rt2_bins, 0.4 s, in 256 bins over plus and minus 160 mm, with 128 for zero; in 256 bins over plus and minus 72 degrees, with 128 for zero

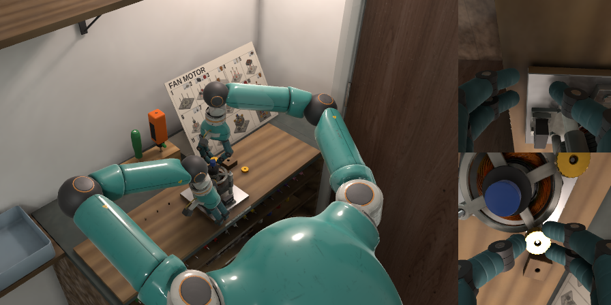R 547 -114 131, 4 3 -100, 83 55 4, 14, tips 0 -15 144, 12 15 146, -12 17 146. L 424 -30 42, 8 -28 -96, 98 19 3, 26, tips 0 22 145, 12 -21 146, -12 -22 146. Base. Camera -371 440 1046, 64 -42 -64, -56 -83 -1

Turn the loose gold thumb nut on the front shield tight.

0 128 128 128 128 128 128 209 128 117 132 128 138 131 128 138 131 128 128 128 128 128 128 196 128 128 128 128 128 128 128 128 128 128 128 128
